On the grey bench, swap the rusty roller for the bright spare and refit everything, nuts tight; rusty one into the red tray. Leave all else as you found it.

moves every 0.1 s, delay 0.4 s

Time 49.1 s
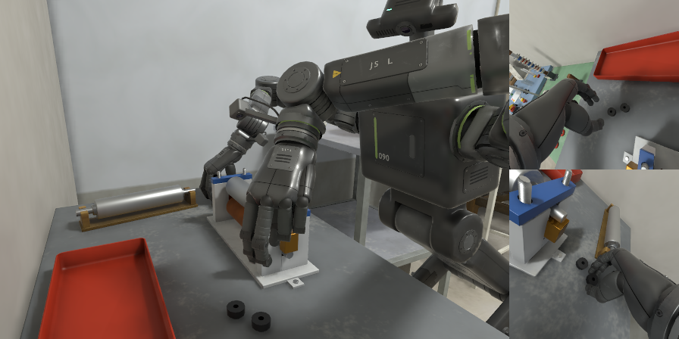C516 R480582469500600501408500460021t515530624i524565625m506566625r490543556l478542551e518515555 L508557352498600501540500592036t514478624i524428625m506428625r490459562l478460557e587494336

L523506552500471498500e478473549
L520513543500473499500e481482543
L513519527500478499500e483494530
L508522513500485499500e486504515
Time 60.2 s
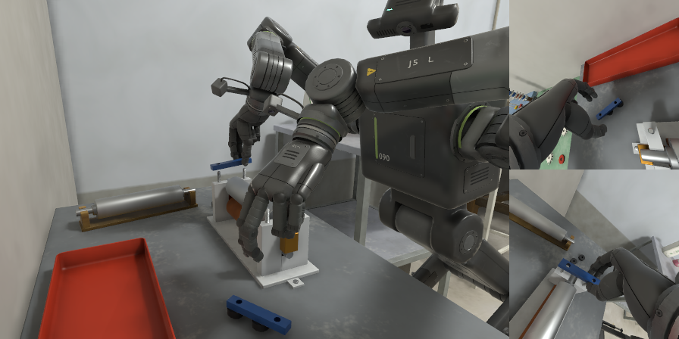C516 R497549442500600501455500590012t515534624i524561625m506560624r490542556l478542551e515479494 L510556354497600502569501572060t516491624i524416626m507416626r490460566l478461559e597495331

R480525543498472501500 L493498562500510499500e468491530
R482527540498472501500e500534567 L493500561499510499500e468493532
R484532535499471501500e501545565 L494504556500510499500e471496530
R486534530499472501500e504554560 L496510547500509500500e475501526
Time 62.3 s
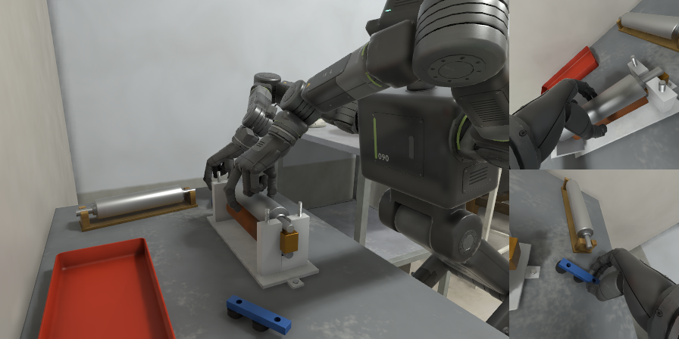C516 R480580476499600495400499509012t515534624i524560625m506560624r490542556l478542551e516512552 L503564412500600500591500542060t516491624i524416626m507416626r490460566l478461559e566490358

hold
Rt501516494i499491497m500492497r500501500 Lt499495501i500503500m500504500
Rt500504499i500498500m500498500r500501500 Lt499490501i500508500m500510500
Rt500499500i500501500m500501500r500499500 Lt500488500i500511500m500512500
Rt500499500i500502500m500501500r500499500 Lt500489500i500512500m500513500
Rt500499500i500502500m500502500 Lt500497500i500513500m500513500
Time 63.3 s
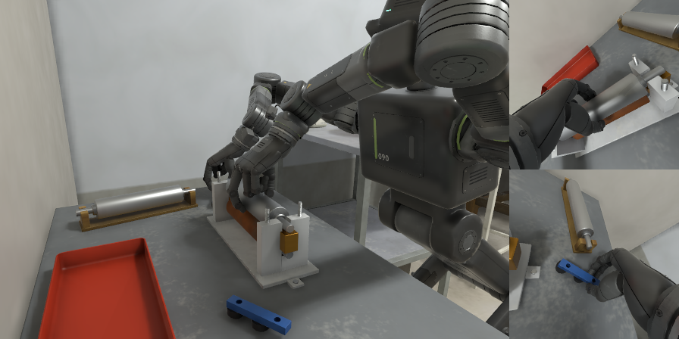C516 R480580476499600495400499509016t515532624i524562625m506562625r490542556l478542551e516512552 L503564411500600500591500542040t515482625i524427626m507427626r490460566l478461559e566490357

R501485500499500500500l501498504 Lt505456482i497523493m499523491r500500497
R501481500494497499500r500500502l501500505 Lt505457482r500500497l500500498
R502480499489495498500r500500502l501500504 L501496500l500500498
R502482496486493498500r500500502 L501491500r500500497l500500498
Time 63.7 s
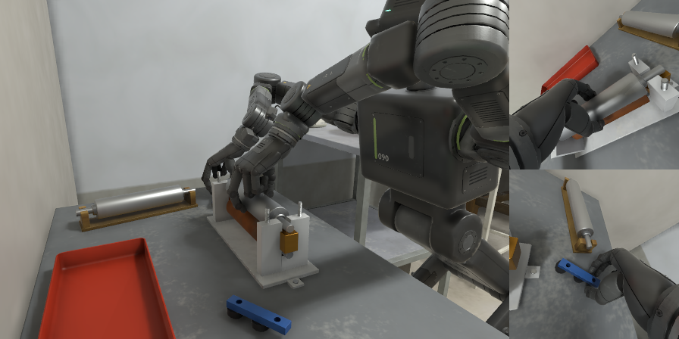C516 R480579476499600495400499509034t515523624i524571625m506571625r490541560l478540553e516512552 L503564411501600500591499542037t515479624i524428625m507427625r490460564l479461558e566490357

R502484491483492498500r500500502l500500502 L501485499
R503487488482491497500r500500502 L500478499r499500497l500499498
R504488487482491497500 L500474499
R504489485482491498500 L499467499e508487502
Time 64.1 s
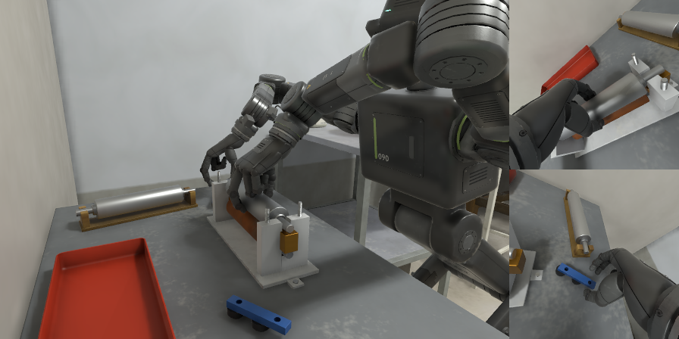C516 R481572475501599485400502504040t515519624i524574625m506574625r490541563l479539558e520513557 L504564411501600500591499542036t515478624i523427625m507427625r491460561l479461555e566490357

R504490483482492498500 L496465497m499524490r500499499l500499498e509487501
R504491482482492497500 L482465490e505492501
R503492482482491497500 L468472483e497501503
R503493482482491497500 L455482478r500498499l500499499e490508505
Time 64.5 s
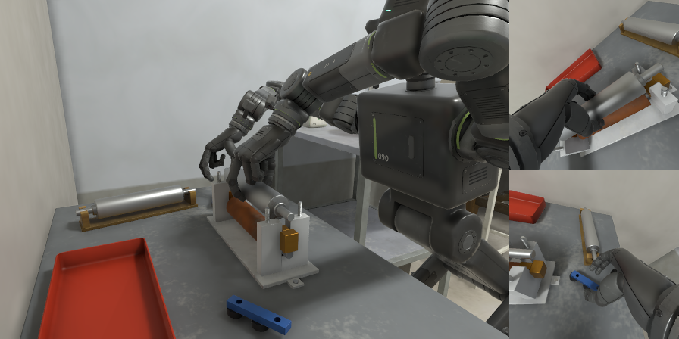C516 R481567470508592462401505491040t515519624i524574625m506574625r490541565l479539560e527518565 L503557411501600500591499543036t515478624i523427625m507427625r490460558l478460553e568488357

R503496482482491497500 L452499477e483517506
R505497482482491497500 L459519480e481522505
R506498482482491497500 L468535483e482525503
R506500484484492498500 L481547490500501501500e484525502
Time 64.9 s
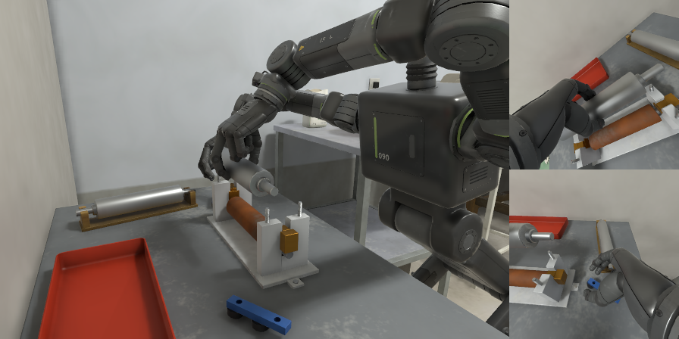C516 R483563461517579441403504477040t515519624i524574625m506574625r490541566l479539560e530521568 L494545406501600500591499542036t515478624i523427625m507427625r490459557l478459551e569485357

R505503486486494499500 L489551494e486526500
R506507486491497499500 L496550498e488528499
R507508485 L499545499e490524500
R508507485 L501531500e492517502
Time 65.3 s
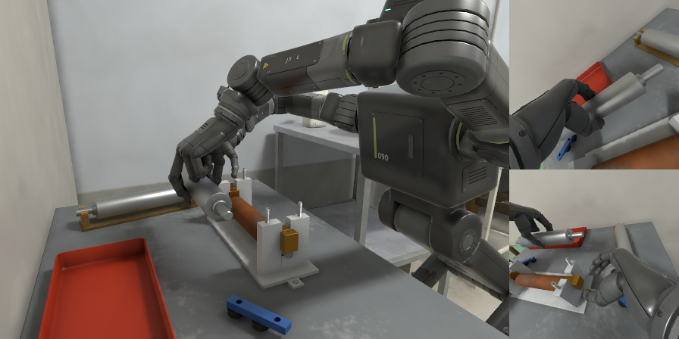C516 R484562454529562427407501464040t515519624i524574625m506574625r490541566l479539560e529523568 L477556399501600500591499542036t515478624i523427625m507427625r490457556l478458551e562494359

R508506487 L502519500e495509503
R506504493e494501494 L503510500
R504501497499500500500 L502506500
L502502500
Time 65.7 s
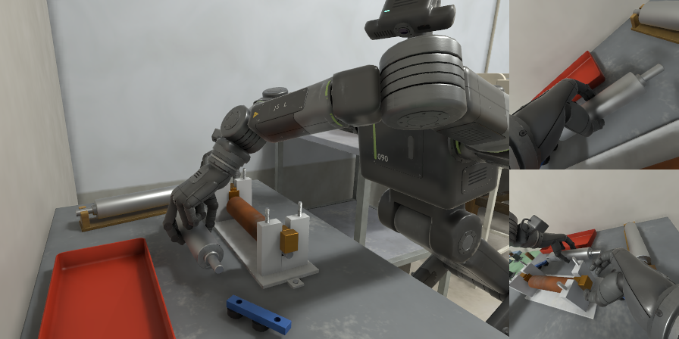C516 R486565448533553422408499461040t515519624i524574625m506574625r490541566l479539560e526525565 L475577398501600500591499542036t515478624i523427625m507427625r490457556l478458551e557504359

hold
hold
hold
hold
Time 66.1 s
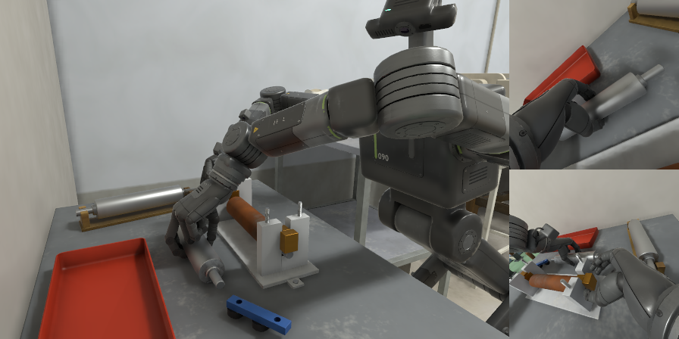C516 R488567445533553421408498461040t515519624i524574625m506574625r490541566l479539560e523524563 L475582398500600500591500542036t515478624i523427625m507428625r490457556l478458551e556508359

L501496500
hold
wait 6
Lt503460485i499522494m498523491
L501500499t501479495i500511498m499512497
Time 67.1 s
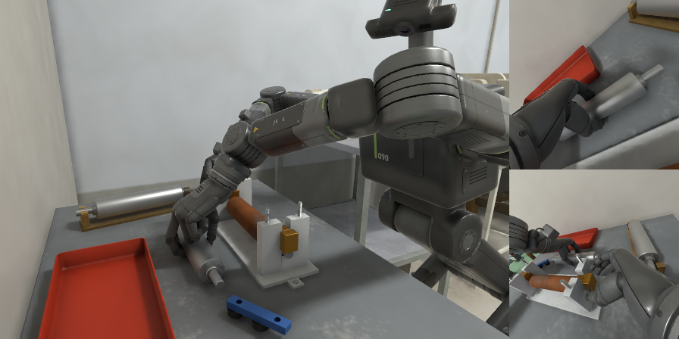C516 R487567445533552421408498461040t515519624i524574625m506574625r490541566l479539560e523524563 L475582398501600500591499542036t515478624i523427625m507428625r490457556l478458551e556508359

L501501499t500500499i499500500m501500500
Lt500501500i499499500m501499500
Lt500501500i499498500m500498500
Lt500501500i500498500m500498500
Lt500502500i500496500m500497500
Lt500509500i500491500m500492500r500502503l500501501
Lt500510500i500490500m499490500r500502506l501502505
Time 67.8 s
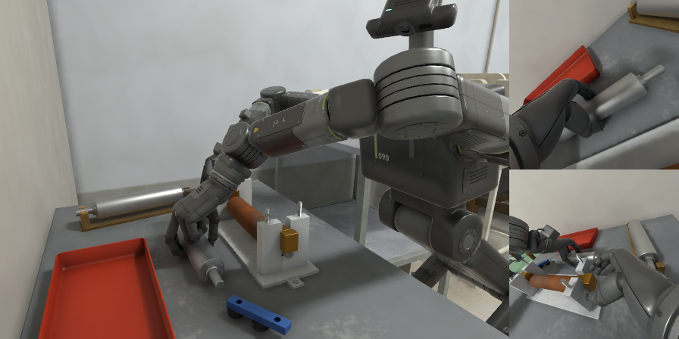C516 R488567445533552421408498461040t515519624i524574625m506574625r490541566l479539560e523524563 L475582398500600500591500542041t515482624i523426625m508426626r490457556l478458551e556508359

Lt500507500i500494500m499493500r500502506l500502504
L502498500t500502500r500500503l501502506
L502492500r500500502
L501484499r500500502l501500504
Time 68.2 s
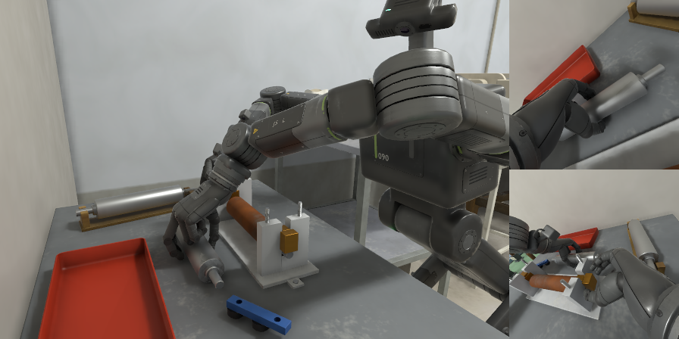C516 R487567445533552421408498461040t515519624i524574625m506574625r490541566l479539560e523524563 L475583398500600500591500542048t515485624i523422626m508422626r490458557l478458551e556508359

L501473499501500501500r500500502l500500502
L502465499502500502500r500500502
L506455496508500504500r500500502e517482484
Re498498499 L512449491515500507500e530483471
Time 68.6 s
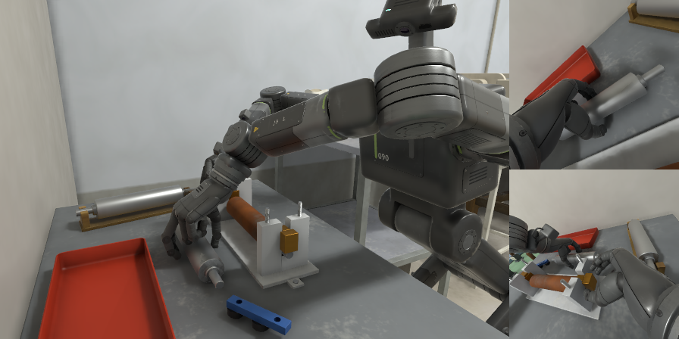C516 R487567445533552421408498461040t515519624i524574625m506574625r490541566l479539560e523524563 L475581398500600500591500542061t515491624i523416626m507415626r490460563l479461558e556508359

L525449482521499510500e546490454
L539457474523499512500e560500444
L550468467523500512500e572511441
L556482465522500511500e577522447
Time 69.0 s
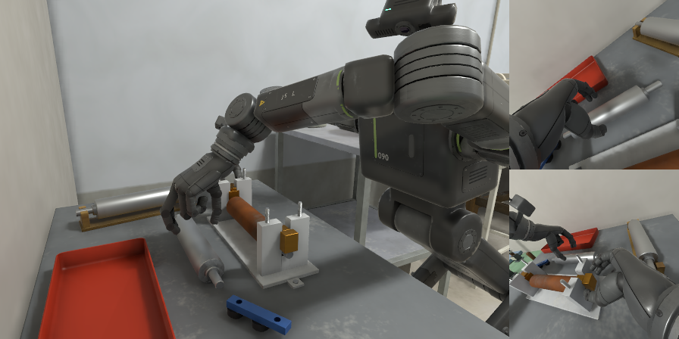C516 R487567446533552421408498461040t515519624i524574625m506574625r490541566l479539560e523524563 L476566397496600507591500542061t515491624i523416626m507415626r490460565l478461559e560502356

L558494464521500510500e581532455
L559503464520500510500e585538465
L558514466522500510500e590545477
L555522470523500511500e586545489
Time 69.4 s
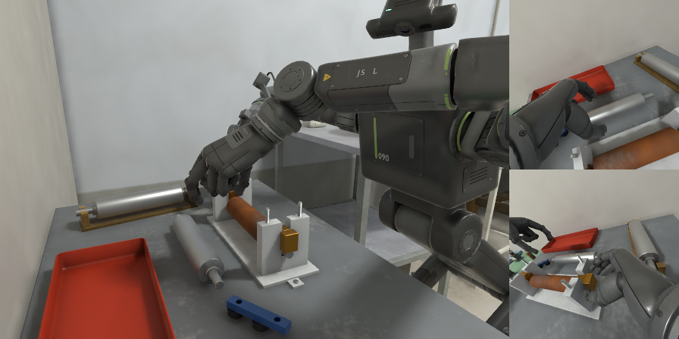C516 R488567445533553421408498461040t515519624i524574625m506574625r490541566l479539560e523524563 L491550387481591537590502543061t515491624i523416626m507415626r490460566l478461559e583501335

L539532481522500510500e562536499
L522537493518500509500
L506531505511500505500
L497521512505500502500
